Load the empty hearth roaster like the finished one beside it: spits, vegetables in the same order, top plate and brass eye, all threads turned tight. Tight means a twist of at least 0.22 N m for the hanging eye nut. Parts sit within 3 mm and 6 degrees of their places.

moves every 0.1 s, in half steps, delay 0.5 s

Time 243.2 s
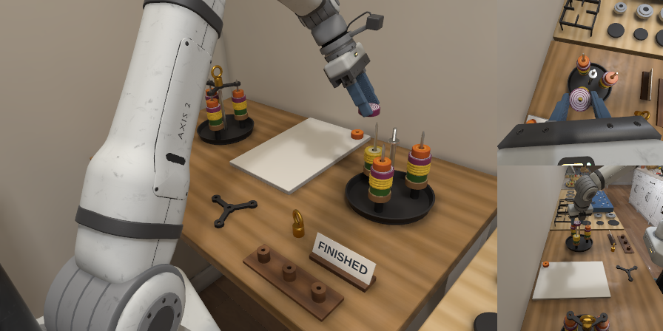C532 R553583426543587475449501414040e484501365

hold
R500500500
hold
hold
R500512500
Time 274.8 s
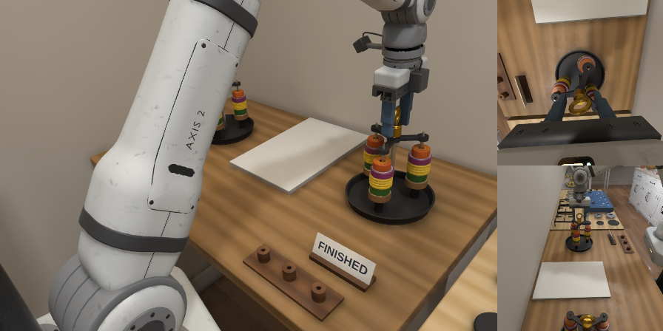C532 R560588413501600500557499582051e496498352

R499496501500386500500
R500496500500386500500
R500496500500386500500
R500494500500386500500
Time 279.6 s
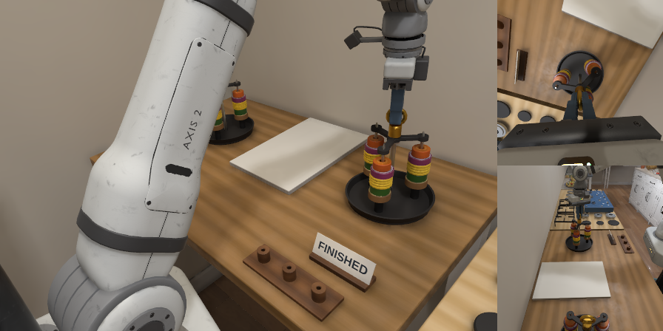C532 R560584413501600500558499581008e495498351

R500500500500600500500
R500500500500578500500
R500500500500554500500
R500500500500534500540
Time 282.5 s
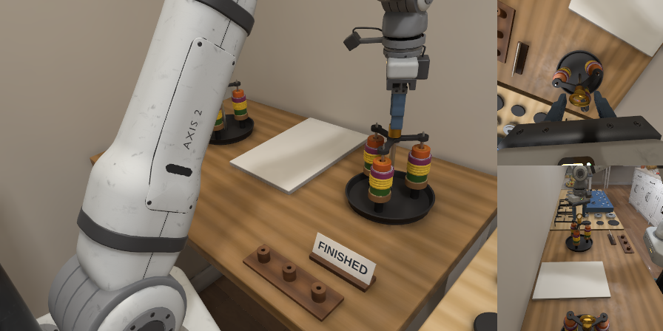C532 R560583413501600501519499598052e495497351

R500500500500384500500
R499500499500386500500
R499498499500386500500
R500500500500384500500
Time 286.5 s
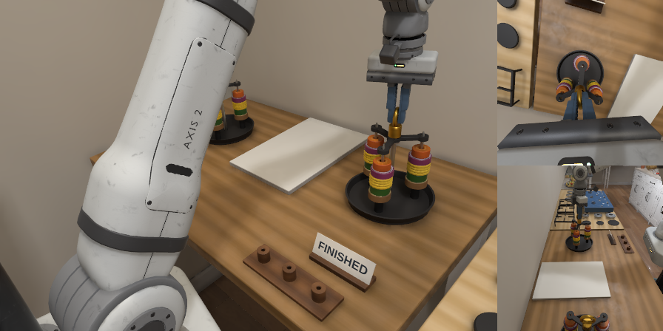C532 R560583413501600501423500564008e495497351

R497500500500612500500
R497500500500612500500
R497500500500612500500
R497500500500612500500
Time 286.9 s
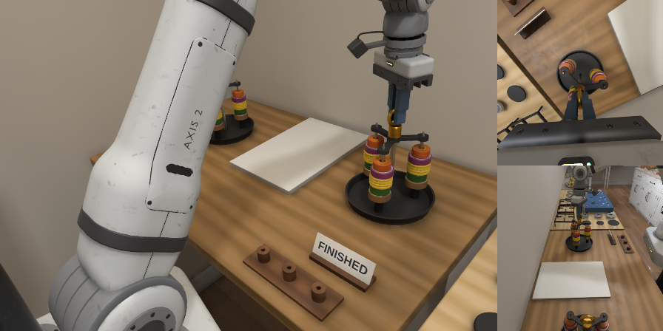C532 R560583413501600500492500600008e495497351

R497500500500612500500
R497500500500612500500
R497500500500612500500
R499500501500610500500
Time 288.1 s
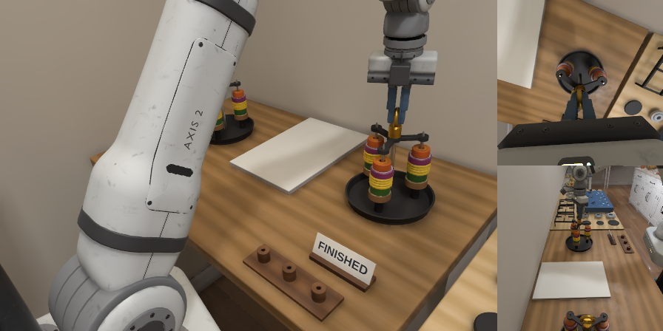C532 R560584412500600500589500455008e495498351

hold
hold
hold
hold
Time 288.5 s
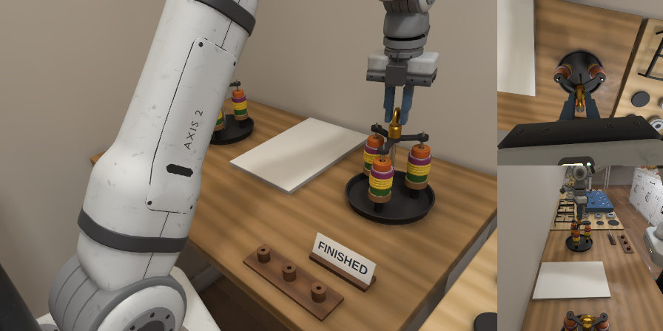C532 R560584413500600500583500444021e495498351

R500500500500474500500
R500500500500444500500
R499500499500414500500
R499498499500396500500
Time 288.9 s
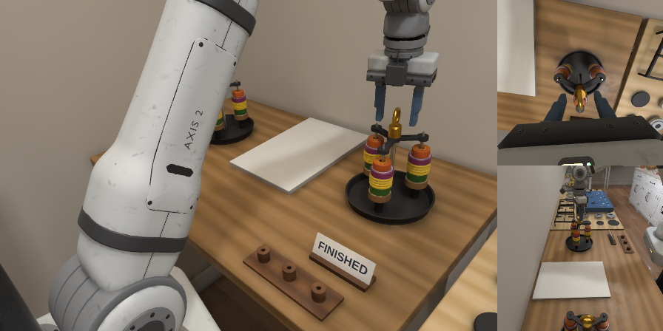C532 R560584413500600500583500444052e495498351

R500498500500386500500
R500498500500384500500
R500500500500384500500
R500500500500386500500
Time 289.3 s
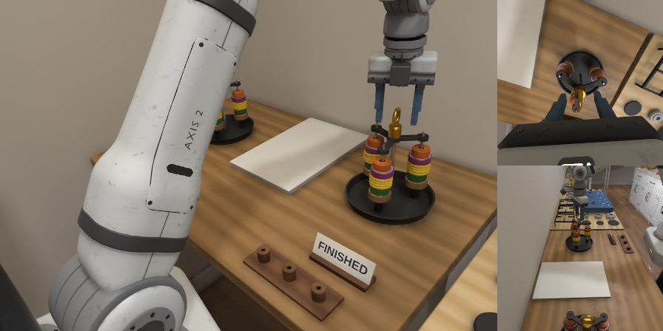C532 R560584413500600500595500467052e495498351

R500500500500386500500
R500500500500384500500
R500498500500384500500
R500498500500386500500
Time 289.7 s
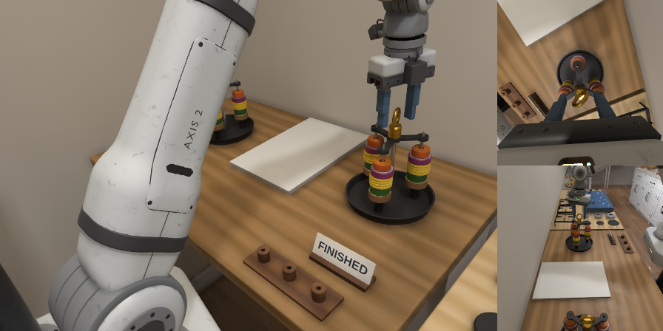C532 R560584412500600500589500545052e495498351

R500500500500386500500
R499500499500384500500
R499500499500384500500
R500498500500384500500
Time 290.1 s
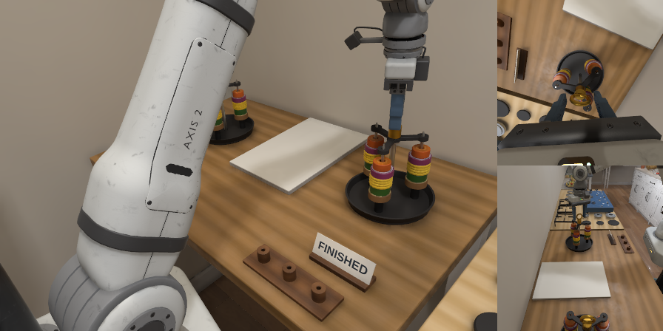C532 R560584413501600500518499598052e495497351

R500500500500386500500
R500500500500386500500
R500500500500384500500
R500498500500384500500
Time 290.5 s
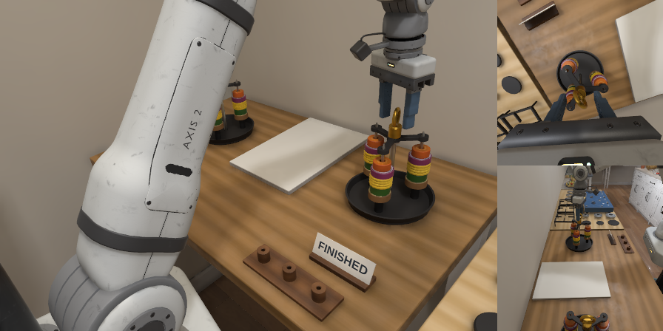C532 R560584412501600501450500586052e495497351

R500500500500386500500
R500500500500386500500
R500500500500384500500
R500498500500384500500
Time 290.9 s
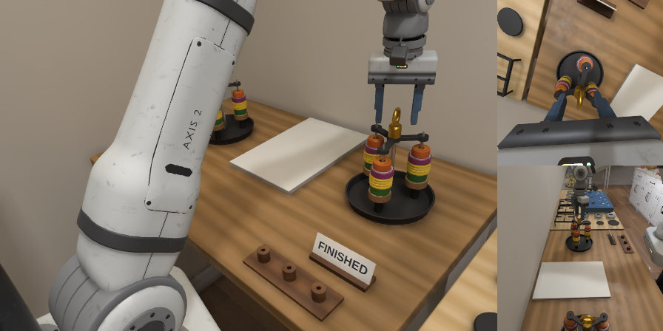C532 R560584413501600501403500523052e495497351

R499498499500384500500
R499500499500384500500
R500500500500386500500
R500500500501390499460
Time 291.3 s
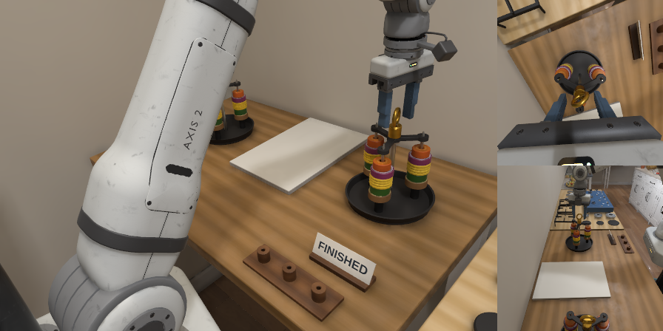C532 R560584413500600501417501445052e495497351

R500500500501406499460
R499500499500430500460
R500500500500462500500
R500500500500486500500
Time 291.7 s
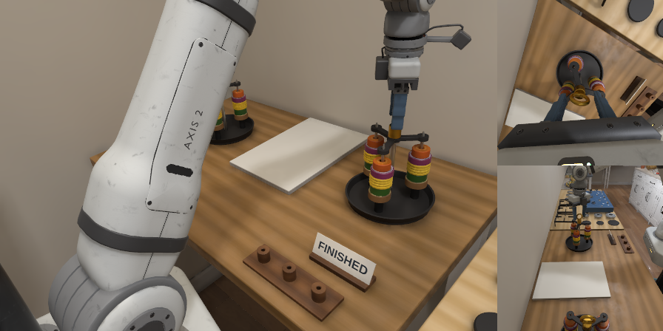C532 R560584413499600500494500400052e495498351

hold
R500498500500500500460
R500500500500500500462
R500500500
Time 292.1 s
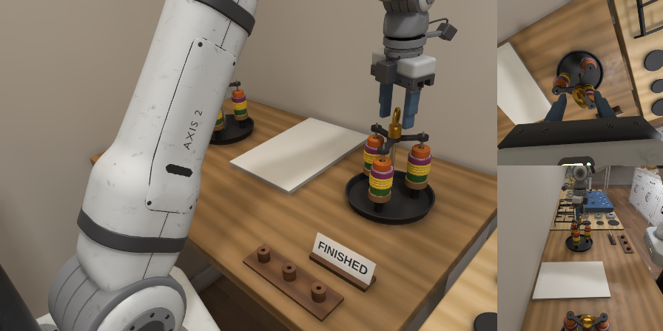C532 R560584412500600500542500409052e495497351

hold
hold
hold
R500498500500528500500
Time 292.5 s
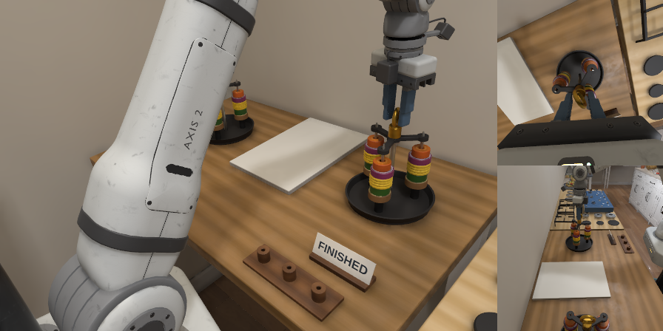C532 R560584413500600500545500410021e495498351

R500498500500558500500
R500500500500586500500
R500500500500602500500
R500500500500610500500
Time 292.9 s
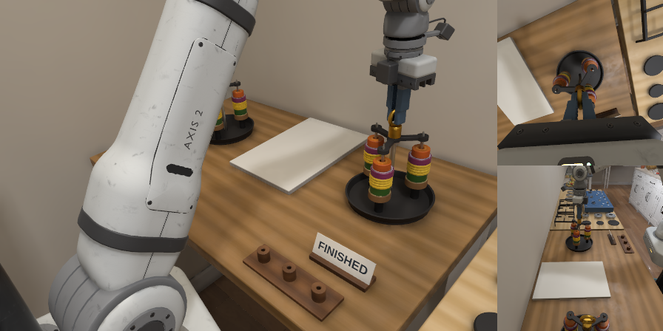C532 R560584413500600500545500410008e495498351

R500500500500612500500
R500500500500612500500
R499500499500612500500
R499500499500612500500
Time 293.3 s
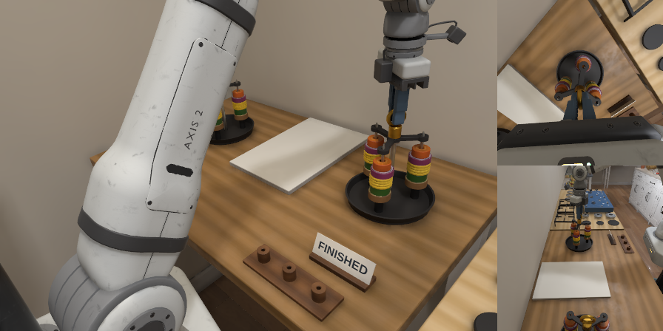C532 R560584413500600501502501400008e495498351

R499500499500612500500
R499500499500612500500
R499500499500612500500
R499500499500612500500
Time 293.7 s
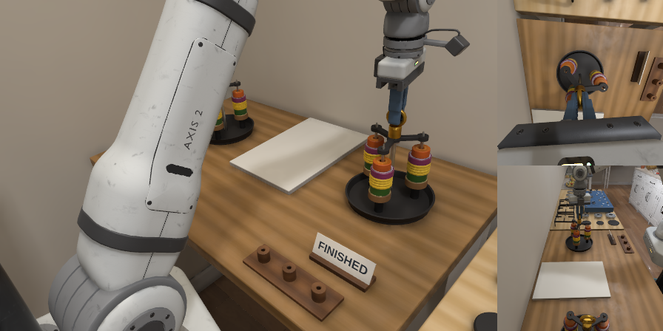C532 R560584413500600501430501429008e495498351

R499500499500612500500
R499500499500612500500
R499500499500612500500
R499500499500614500500
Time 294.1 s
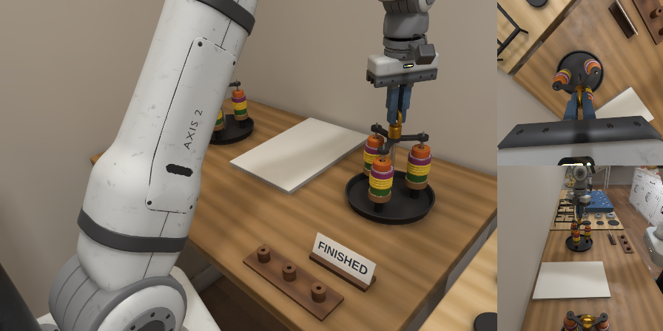C532 R560584413500600501400500500008e495497351

R499500499500614500500
R499500499500612500500
R499500499500612500500
R499500499500612500500
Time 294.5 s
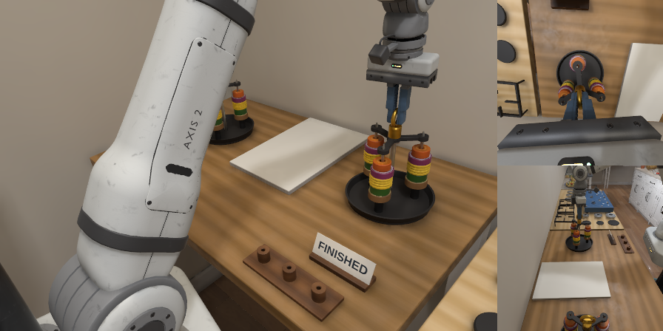C532 R560584413501600501437500578008e495497351

R499500499500612500500
R499500499500612500500
R499500499500612500500
R499500499500612500500
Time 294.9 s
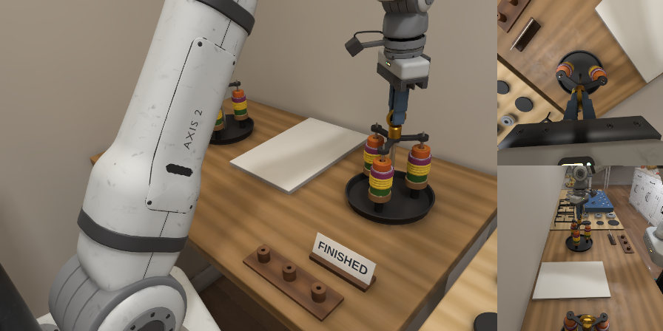C532 R560584413501600501512499599008e495497351

R499500499500612500500
R499500499500614500500
R499500499500610500500
R499500499500596500500
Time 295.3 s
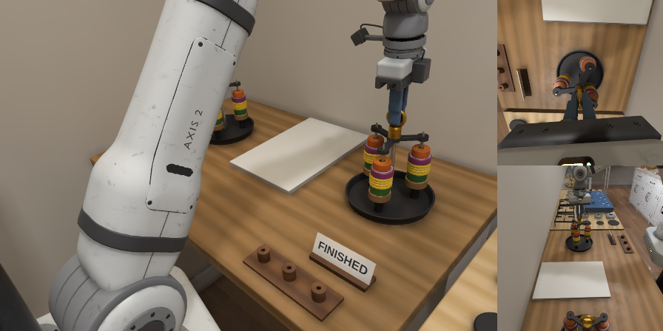C532 R560584413501600500573499569008e495497351

R500500500500576500500
R500500500500554500500
R500500500500534500540
R500500500500518500540
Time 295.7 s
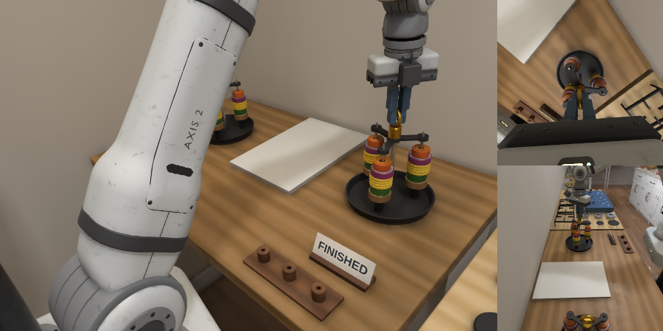C532 R560584413500600500600500496008e495498351

R500500500500510500540
R500500500500504500540
R500498500500500500535
hold
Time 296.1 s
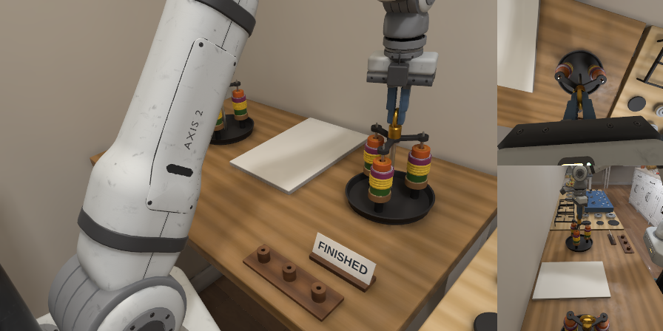C532 R560584413500600500585500448008e495498351

R499500499500500500500
hold
hold
R500498500
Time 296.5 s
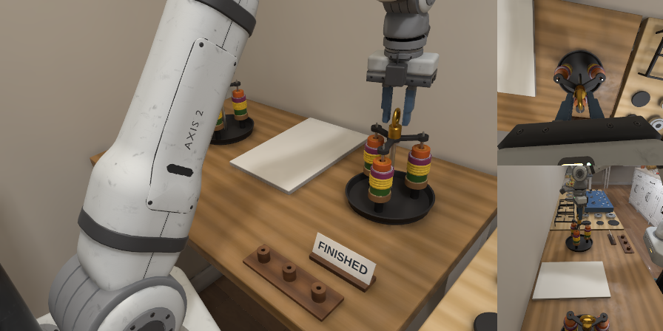C532 R560584413500600500583500444035e495498351

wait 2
R500500500500472500500
R500500500500444500500
R500500500500420500500
R500498500500406500500
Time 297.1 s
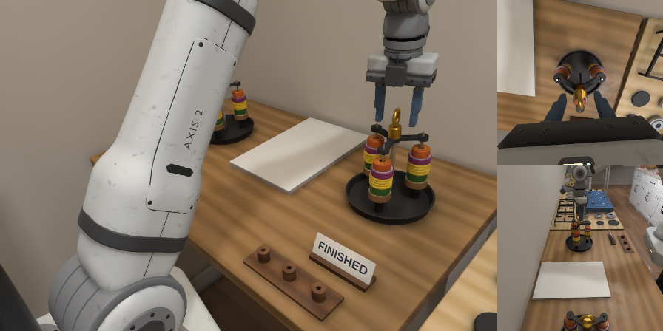C532 R560584412500600500583500444052e495498351

R500498500500400500500
R500498500500398500500
R500500500500398500500
R499500501500398500500
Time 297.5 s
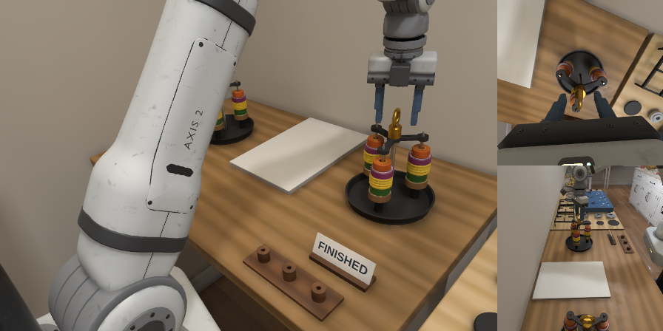C532 R560584412500600500594500467052e495498351

R499500501500400500500
R500498500500400500500
R500498500500398500500
R500498500500398500500
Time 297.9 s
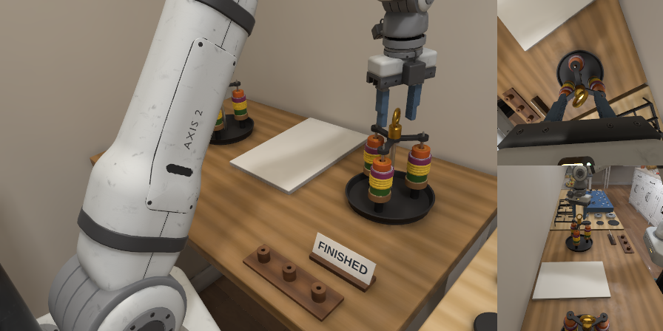C532 R560584413501600500593499536052e495498351

R500500500499398501500
R500500500499402501460
R500500500500416500460
R500500500500434500460
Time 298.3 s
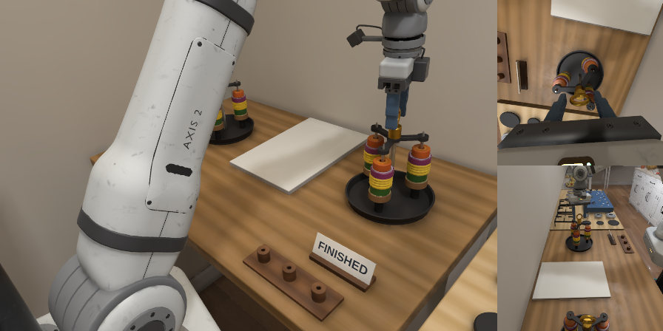C532 R560584413501600500547499589052e495497351

R500498500500462500460
R500500500500486500466
hold
hold
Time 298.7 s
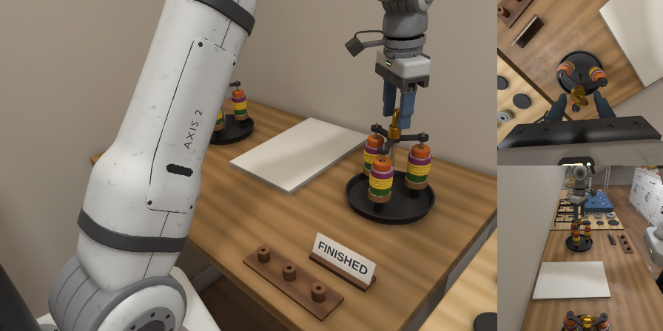C532 R560584413501600500478500598047e495498351

hold
hold
R499498501500526500500
R499500501500556500500
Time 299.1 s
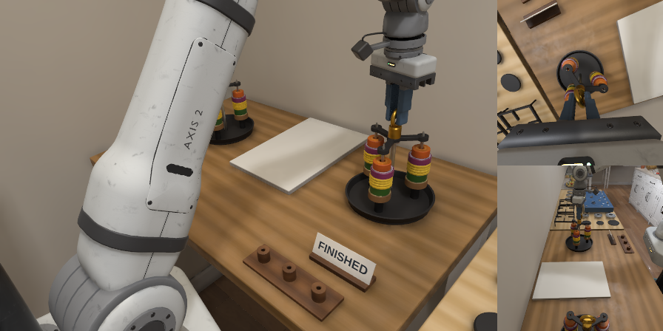C532 R560584413501600501456500590012e495497351

R499500501500582500500
R499500501500594500500
R499500501500590500500
R499500501500576500500
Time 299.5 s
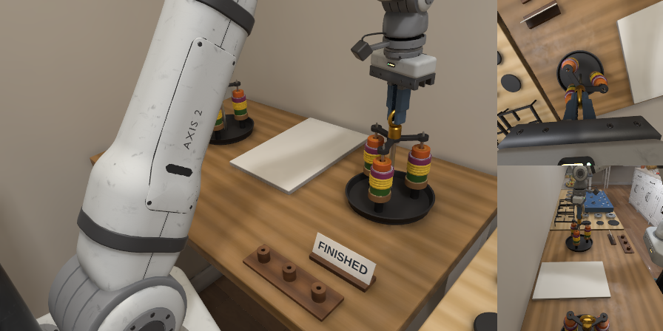C532 R560584413501600501457500590007e495497351

R499500501500560500500
R499500501500548500500
R499500501500536500500
R499500501500528500500
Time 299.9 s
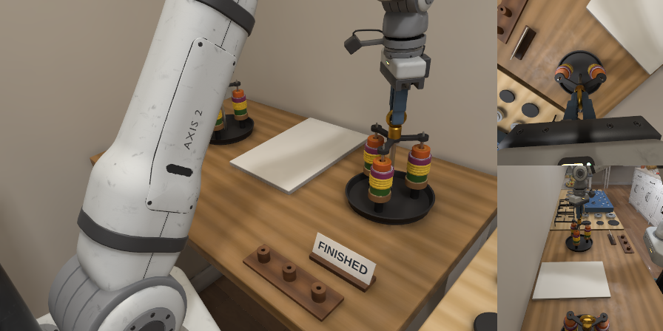C532 R560584413501600500513500599007e495497351

R499500501500524500500
R499500501500520500500
hold
hold
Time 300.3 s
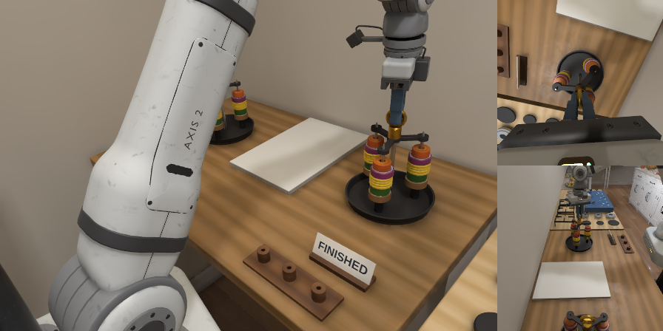C532 R560584413501600500550500586007e495498351

hold
R500500500500504500540
R500498500500504500540
R500498500500502500540
